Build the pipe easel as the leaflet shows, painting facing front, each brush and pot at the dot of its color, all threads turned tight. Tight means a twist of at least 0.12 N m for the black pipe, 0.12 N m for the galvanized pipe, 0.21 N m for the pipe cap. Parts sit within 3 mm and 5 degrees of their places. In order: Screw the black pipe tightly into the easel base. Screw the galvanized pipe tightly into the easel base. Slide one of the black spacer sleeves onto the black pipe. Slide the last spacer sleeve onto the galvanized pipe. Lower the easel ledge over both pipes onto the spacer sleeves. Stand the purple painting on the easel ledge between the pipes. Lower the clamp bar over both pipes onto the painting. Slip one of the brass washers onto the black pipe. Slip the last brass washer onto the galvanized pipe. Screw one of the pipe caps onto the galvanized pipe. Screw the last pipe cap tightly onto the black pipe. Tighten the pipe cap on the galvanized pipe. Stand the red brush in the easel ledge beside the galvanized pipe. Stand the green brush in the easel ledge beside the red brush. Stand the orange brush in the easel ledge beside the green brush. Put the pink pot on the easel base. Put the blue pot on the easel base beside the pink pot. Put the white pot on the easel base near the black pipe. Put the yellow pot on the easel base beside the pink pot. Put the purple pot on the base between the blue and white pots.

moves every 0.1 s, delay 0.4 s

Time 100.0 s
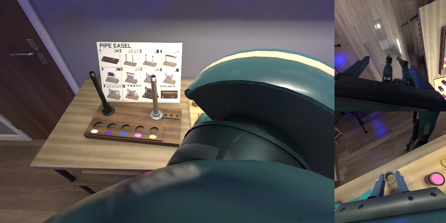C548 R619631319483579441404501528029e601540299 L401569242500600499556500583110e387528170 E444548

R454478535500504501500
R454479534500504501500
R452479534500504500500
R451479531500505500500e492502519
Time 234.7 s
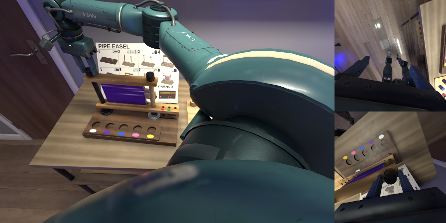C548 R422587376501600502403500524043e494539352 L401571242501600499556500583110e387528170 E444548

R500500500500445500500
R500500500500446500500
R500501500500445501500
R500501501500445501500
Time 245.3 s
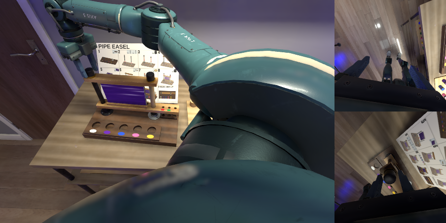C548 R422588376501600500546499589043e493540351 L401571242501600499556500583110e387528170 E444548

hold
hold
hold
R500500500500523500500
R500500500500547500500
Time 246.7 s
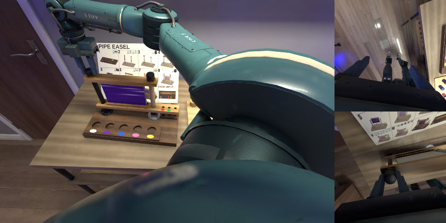C548 R422588376499600499598500480031e494540352 L401571242501600499556500583110e387528170 E444548

R502500500500556499500
R502500500499556499500
R502500499499556500500
R502500499499555500500e500496501
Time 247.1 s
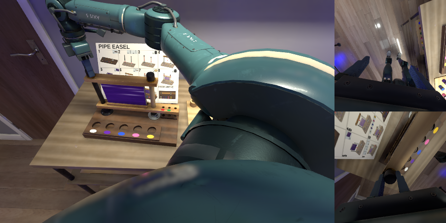C548 R422588376498600500551501414031e495540352 L401572242501600499556500583110e387528170 E444548

R501500499499554499500
R501500499499555499500
R501500499499556499500
R501500499499555500500
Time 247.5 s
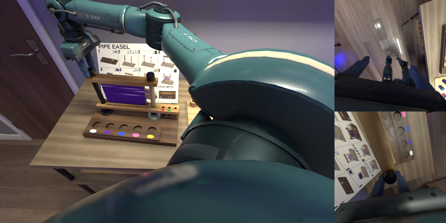C548 R422588376498600501470501405031e495540352 L401572242501600499556500583110e387528170 E444548

R501500499499554500500
R501500499499555500500
R500500499499556500500
R500500499499556500500
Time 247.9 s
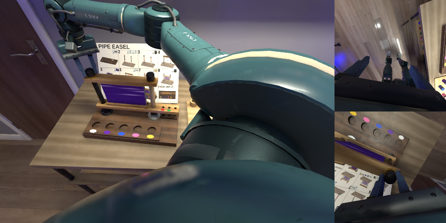C548 R422588376499600502409500459031e495539352 L401571242501600499556500583110e387528170 E444548

R500500499499556500500
R500500499499555500500
R500500500499554500500
R500500500499554500500
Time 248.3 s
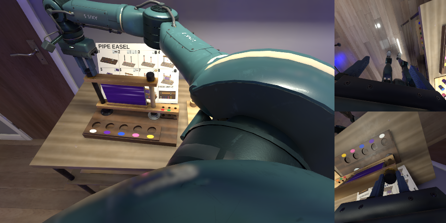C548 R422588376500600502409499541031e494539352 L401571242501600499556500583110e387528170 E444548

R500500500499551500500
R500500500499532500500
R500500500500511500500
hold
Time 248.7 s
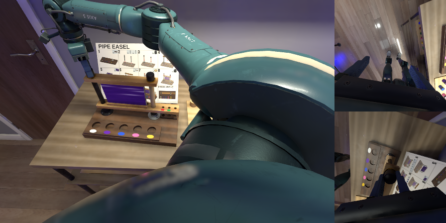C548 R422588376501600501468499595031e493540351 L401571242501600499556500583110e387528170 E444548

hold
R500500500499500500511
hold
hold
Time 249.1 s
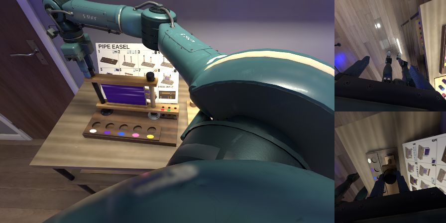C548 R422589376501600501507499600031e493540351 L401571242501600499556500583110e387528170 E444548

hold
hold
hold
R500500500501478500500
R500500500501456500500
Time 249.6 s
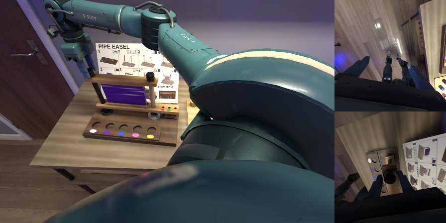C548 R422589376501600500507500600042e493540351 L401571242501600499556500583110e387528170 E444548

R500500500500449500500
R500500500500449500500
R500500499500448500500
R501500499500447500500
R501500500500448500500
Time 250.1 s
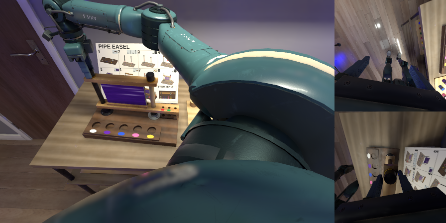C548 R422589376501600501474499597042e493540351 L401571242501600499556500583110e387528170 E444548

R500500500500448501500
R500500500500449501500
R500500500500448500500
R500500500501447500500
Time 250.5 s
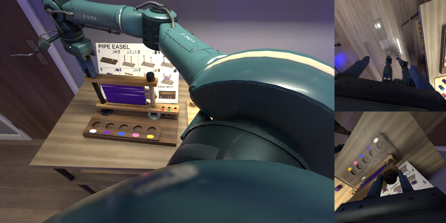C548 R422589376501600502413500550042e493540352 L401571242501600499556500583110e387528170 E444548

R500500500500448500500
R501500501500449500500
R500500500500451501500
R500499500500470501500
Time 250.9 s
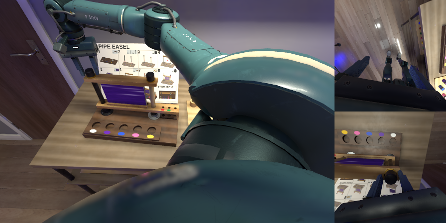C548 R422589376500600502404500474042e494540352 L401571242501600499556500583110e387528170 E444548

R500499500500489500500
hold
hold
R500500500500501500460
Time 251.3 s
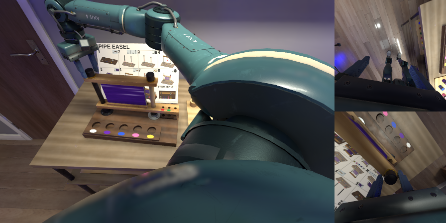C548 R422589376499600501449500414042e495540352 L401571242501600499556500583110e387528170 E444548

R500500500500500500460
R500500500500500500462
hold
hold
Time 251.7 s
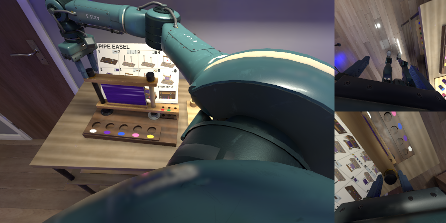C548 R422588376499600501458500409042e495540352 L401571242501600499556500583110e387528170 E444548

hold
R500500500500524500500
R500501500500548500500e499497500
R500501500500556500500
R500501500500557500500
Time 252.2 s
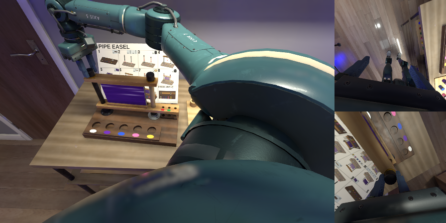C548 R422588376499600501458500409031e495540352 L401571242501600499556500583110e387528170 E444548

R500501500500557500500
R500501501500556500500
R500501501499557500500
R500501501499554500500
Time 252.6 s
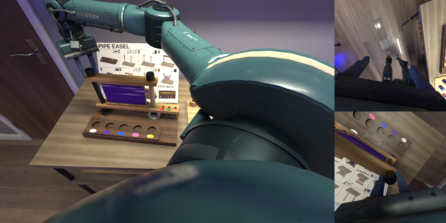C548 R422588376499600502415500447031e495539352 L401571242501600499556500583110e387528170 E444548

R501501501500542500500
R501501501500530500500
R501501501500525500500
R502501501500523500500
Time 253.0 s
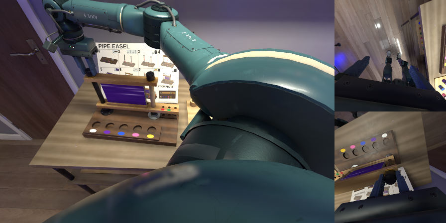C548 R422588376500600502404499530031e494539352 L401571242501600499556500583110e387528170 E444548

R502501500500514500500
R502501500500506500500
hold
hold
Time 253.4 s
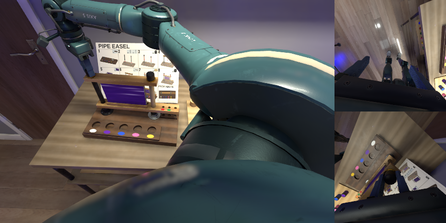C548 R422588376501600502431499573031e493539352 L401571242501600499556500583110e387528170 E444548

R500500500500500500500
hold
hold
hold
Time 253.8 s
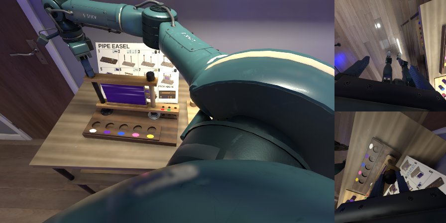C548 R422588376500600502441499581031e493539352 L401571242501600499556500583110e387528170 E444548

R501500500500500500513
hold
hold
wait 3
R500489500
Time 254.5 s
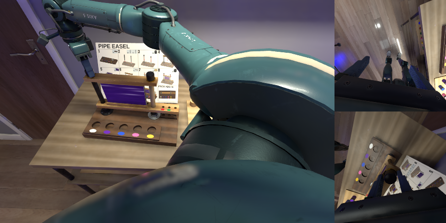C548 R422588376501600502441499581043e493539352 L401571242501600499556500583110e387528170 E444548

R502478500500498500500
R511470499500487500503
R521471498500475500500
R531480497500464500500
R537492496500457500500
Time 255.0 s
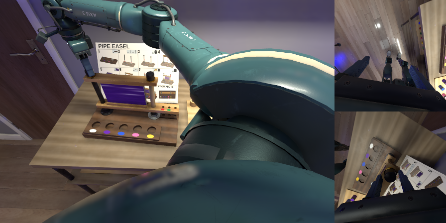C548 R422585376500600502440499580044e493539351 L401571242501600499556500583110e387528170 E444548

R537498496499454500500
R534500496499453499500
R532501497500453499500
R532502497500453500500
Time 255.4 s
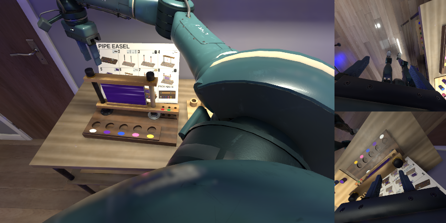C548 R432575375500600502412499548047e502534355 L401571242501600499556500583110e387528170 E444548

R532502496499454500500
R531502496499454499500
R532503497500453499500
R533504497500453500500
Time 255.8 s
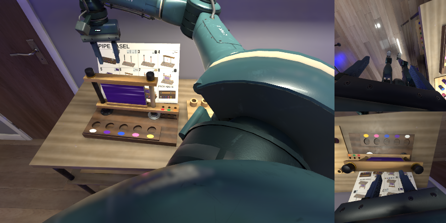C548 R448575373499600502402500479047e519536358 L401571242501600499556500583110e387528170 E444548

R535504496500455500500
R536504496500457499500
R534505496499462499500
R529507497499470500500
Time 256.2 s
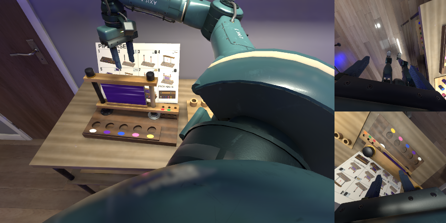C548 R462576372499600501440500420047e533538358 L401571242501600499556500583110e387528170 E444548

R521508498500481500500
R512507498500491500500
R505504499
hold
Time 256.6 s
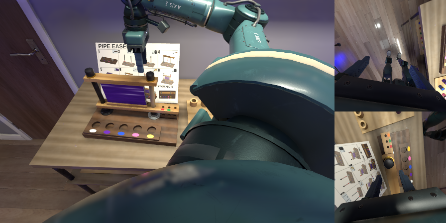C548 R477578370500600500497500400047e548540355 L401571242501600499556500583110e387528170 E444548

hold
R500500500
hold
hold
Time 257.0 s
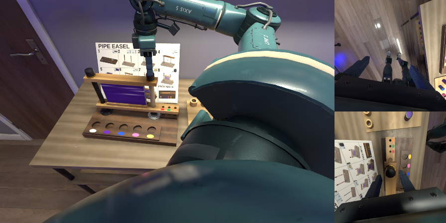C548 R482581370499600500510500400047e555541353 L401571242501600499556500583110e387528170 E444548

hold
R500506500500500499500
R499512500
R499514500
R500514500
R501512500
R500509500
hold
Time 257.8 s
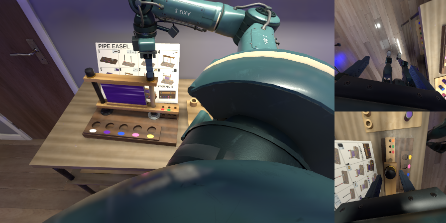C548 R481583370500600500510500400047e554541353 L401571242501600499556500583110e387528170 E444548

hold
hold
R500500500500500500460
R500500500500500500460
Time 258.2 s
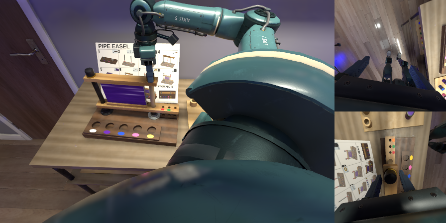C548 R481589370500600500510500400047e555542353 L401571242501600499556500583110e387528170 E444548

R500500500500500500460
R500500500500500500464
hold
hold
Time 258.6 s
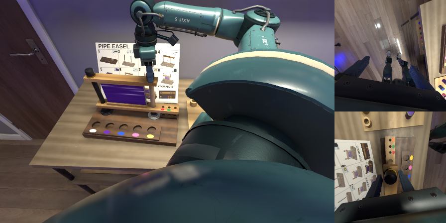C548 R481589370500600500510500400040e555542353 L401571242501600499556500583110e387528170 E444548

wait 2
R500500500500524500500
R500500500500548500500
R500500500500557500500e500497500
R500500500500557500500
R500500500500557499500
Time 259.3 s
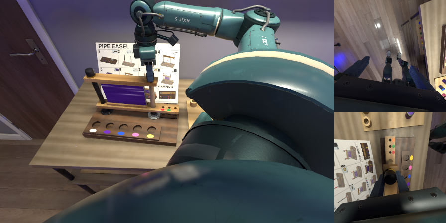C548 R481589370500600500510500400031e555542353 L401571242501600499556500583110e387528170 E444548

R500500500500556499500
R500500500500557499500
R500500501501555499500
R500500501500543499500
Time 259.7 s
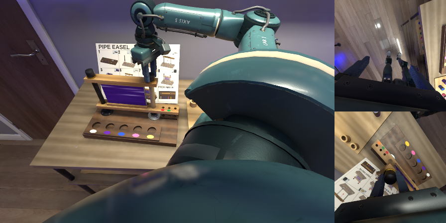C548 R481590370500600500436500423031e555542353 L401572242501600499556500583110e387528170 E444548

R500500501500530499500
R500500500500525499500
R500500500500523499500
R500500501500514499500
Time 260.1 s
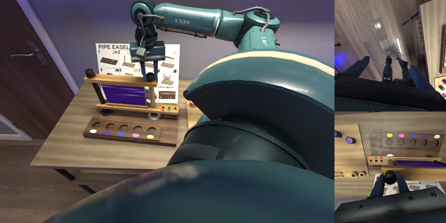C548 R481590370500600500400500496031e555543353 L401572242501600499556500583110e387528170 E444548

hold
hold
hold
R500500500500501499514
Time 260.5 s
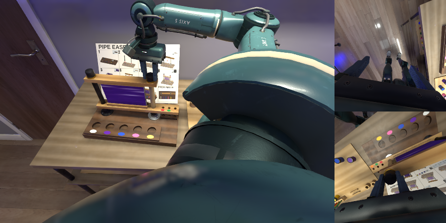C548 R481590370500600500407500536031e555543353 L401572242501600499556500583110e387528170 E444548

hold
R500500500
hold
hold
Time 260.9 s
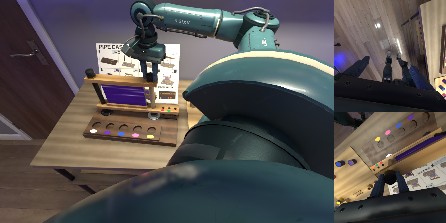C548 R481590370500600500408500539031e555543353 L401572242501600499556500583110e387528170 E444548

hold
R500490500500500500481
R502479500
R513474502499496500500
R528476504499492500500
R545485506498487501500
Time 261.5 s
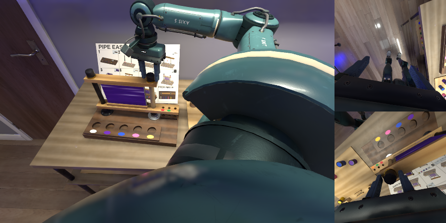C548 R481590370501600500408501540045e555543353 L401572242501600499556500583110e387528170 E444548

R556497507497483500500
R559503508497480500500
R560505507497478500500
R560506507497477500500e534500471
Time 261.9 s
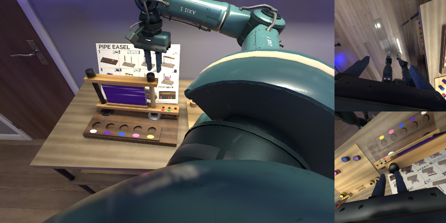C548 R488580371501600499406501534026e559541351 L401572242501600499556500583110e387528170 E444548

R560507507497476500500e529501471
R560507508496474500500
R561508508496473499500
R560508508497473498500e516488477
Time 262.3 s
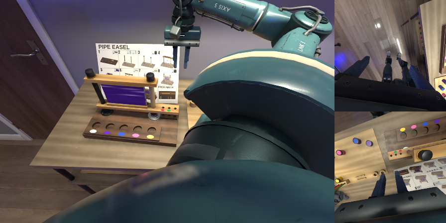C548 R513580374501600495400501506026e577540339 L401572242501600499556500583110e387528169 E444548

R560508508497473498500
R560507508497472498500
R561508509497472498500
R561509509497473497500
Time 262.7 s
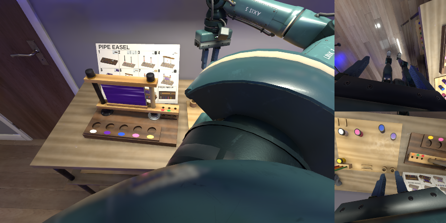C548 R540584377503599490405500468026e588539327 L401572242501600499556500583110e387528170 E444548

R560509509498473497500e506500489
R560510509499474497500
R561511509499475497500
R560511509499476497500
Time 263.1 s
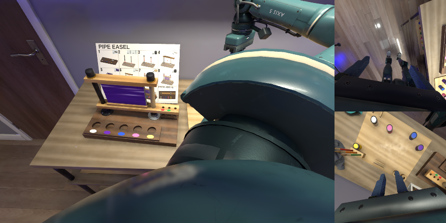C548 R567587381511599488426500432026e593535319 L401572242501600499556500583110e387528170 E444548

R560511510499477497500
R555512510499480497500e499507502
R550513509500483497500
R541513508500487498500
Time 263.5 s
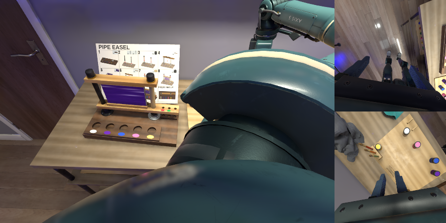C548 R593592385519598491457500410026e595534315 L401572242501600499556500583110e387528170 E444548

R532512506500490498500
R519511505501494499500
R509509503
R504505502
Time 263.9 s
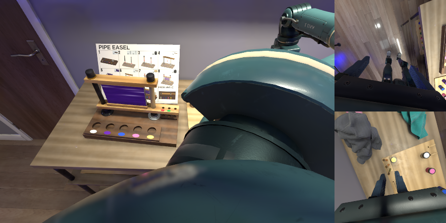C548 R619598388524597496487499401026e595537316 L401572242501600499556500583110e387528169 E444548

hold
hold
hold
hold
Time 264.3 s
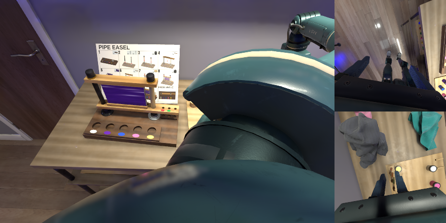C548 R629602390526597498496499400026e594539319 L401572242501600499556500583110e387528169 E444548

R500500500500499500500
hold
hold
R499508500
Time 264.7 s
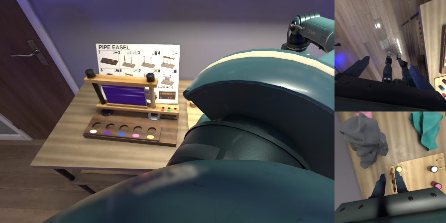C548 R629603390526597499496500400026e593539319 L401572242501600499556500583110e387528170 E444548

R499517500
R499525501
R500530501
R500529500
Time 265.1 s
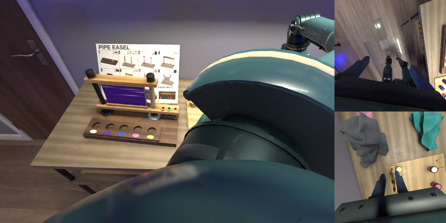C548 R629603390526596499497500400026e593539319 L401572242501600499556500583110e387528170 E444548

R500522500e498513502
R500515500
R500510500
R500505500
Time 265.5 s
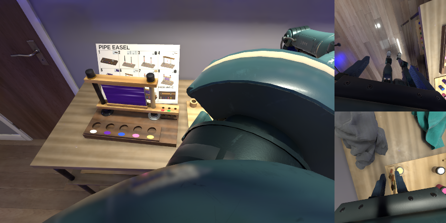C548 R629614391526596499497500400026e593543320 L401572242501600499556500583110e387528169 E444548

hold
hold
R500500500500500500474
hold
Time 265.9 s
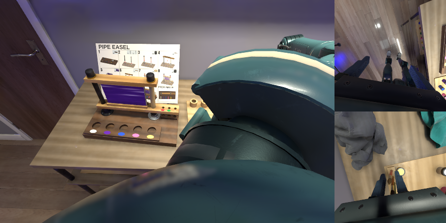C548 R629620391526596499497500400026e592547322 L401572242501600499556500583110e387528170 E444548

hold
hold
hold
hold
hold
